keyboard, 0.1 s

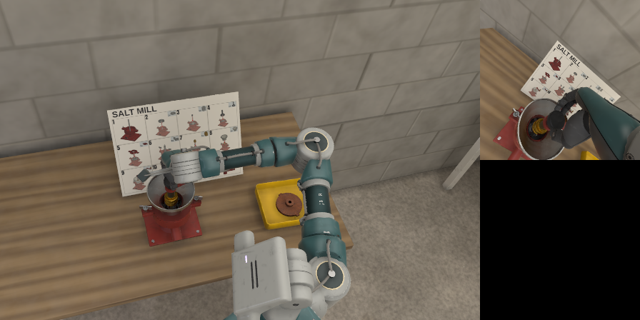R -83 1145 769, -1 100 -1, -31 1 95, 31, tips 14 23 124, 24 69 125, 6 69 125, -10 42 56, -22 42 51. Base. Camera 2153, 8 80 60, 100 -10 0

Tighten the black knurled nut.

> e12 x15
